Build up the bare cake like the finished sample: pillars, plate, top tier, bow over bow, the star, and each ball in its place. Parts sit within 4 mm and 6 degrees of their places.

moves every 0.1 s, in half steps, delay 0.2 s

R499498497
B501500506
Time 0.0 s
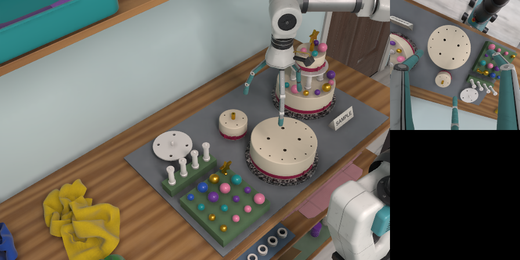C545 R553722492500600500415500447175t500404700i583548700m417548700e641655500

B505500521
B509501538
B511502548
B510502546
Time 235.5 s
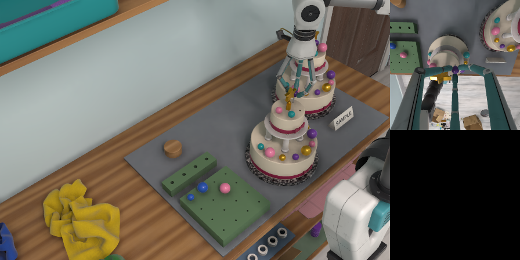C545 R569723502500600500598500520016t500486699i514508700m488507700e657661506

R500498496
hold
hold
R499510497
R499524497
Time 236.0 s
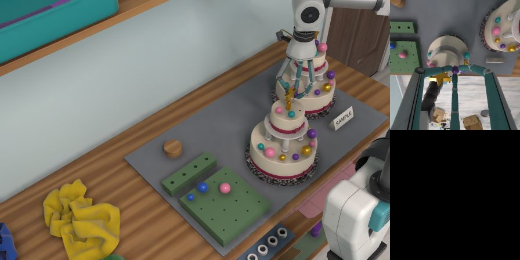C545 R569723502500600500598500520016t500486699i513508699m488507700e657661506

R499532497e508510502
R499530497t500503499i496497498m504498498e508510502
R500518496t500501500i499499500m501499500
Rt500499500i501500500m499500500
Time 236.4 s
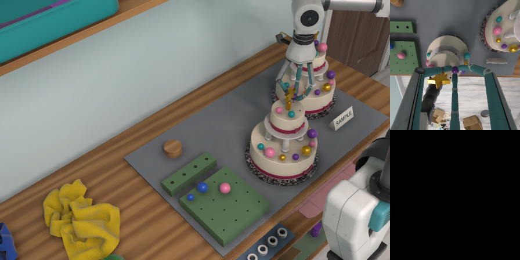C545 R569727502500600500598500520016t500486699i513508699m488507700e657662507

Rt500499500i501501500m499501500
Rt500498500i501501500m498501500
Rt500497500i502501500m498501500
Rt500497500i502502500m497501500
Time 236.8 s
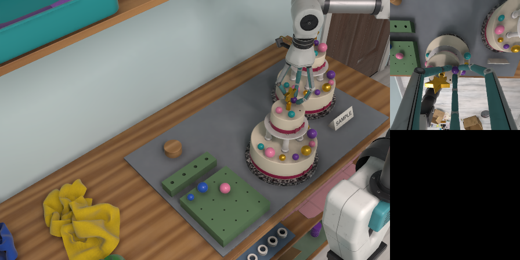C545 R569729502500600500598500520019t500484700i515509699m487508700e658662507

Ri502501500m497502500
Rt500499500i501500500
Ri500499500
hold
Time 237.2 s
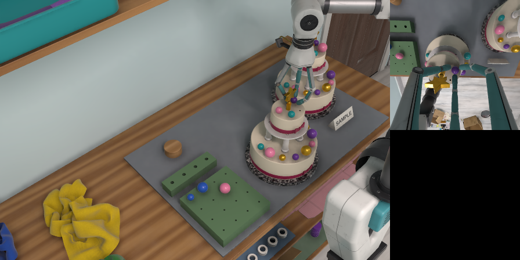C545 R569729502500600500598500520026t500481700i517510699m483509700e658662507

Rm501500500
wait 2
R498486496
R498470496
R498446496
R499426497
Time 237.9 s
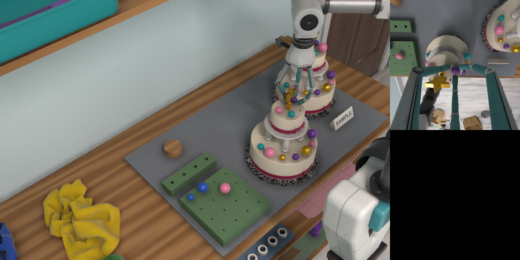C545 R569727502500600500598500520026t500481700i517509699m483510700e657662507

R498408496
R496400495t500499500m499500500e492464483
R487406490
R481422486t500498500i501501501m498501500
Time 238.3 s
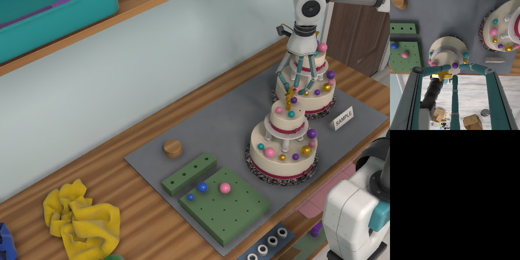C545 R569715502500600500598500520026t500481700i517509699m483510700e656658505

R469452474
R456482464t500498500i502501500
R443512448
R432534435t500499500i502501500m499501500e441480501
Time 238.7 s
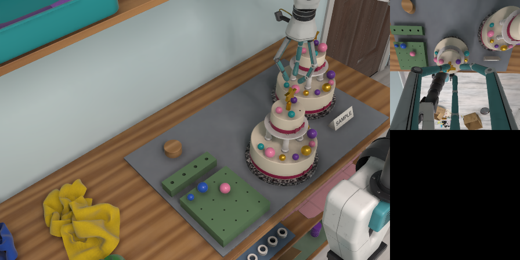C545 R565705499500600500598500520030t500479700i518510700m482511700e651652503

R423554422t500499500m498501500e431482502
R416570416t500498500i502501500e421484503
R414582414i502501500e412490505
R413588416m499501500e405496505
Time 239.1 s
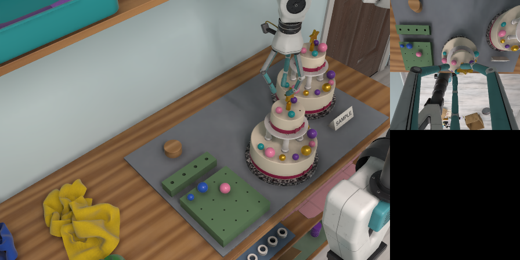C545 R553712488500600500598500520033t500477700i520511700m480512700e640648503

R416594418t500499500i501501500m498501500e401502505
R418596419t500498500i501501500e396506502
R419600422i502501500e392512500
R418600424m499501500e388516495
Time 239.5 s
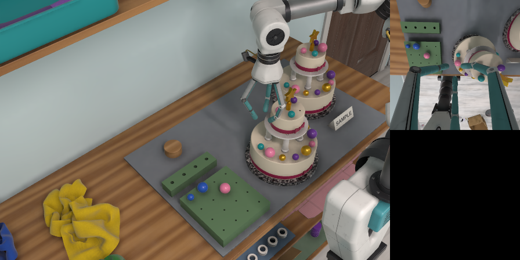C545 R539727476501600500598499520037t500475700i522512700m478513700e623647503

R418602424t500499500
R418602427
R421602426
R426600429
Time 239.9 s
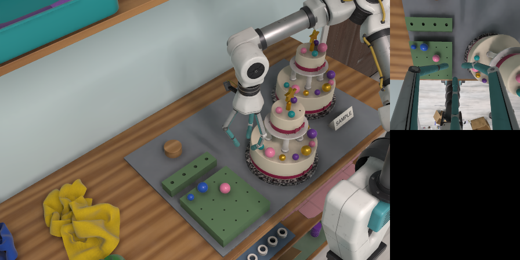C545 R526744464501600500598499520040t500473700i523513700m477513700e603649501

R437594438e401536477
R450586451
R468570468
R482552480
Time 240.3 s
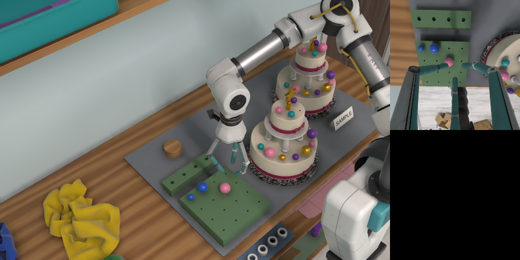C545 R515759454501600500598499520040t500473700i523513700m477514700e586655498

R492532490
hold
hold
hold
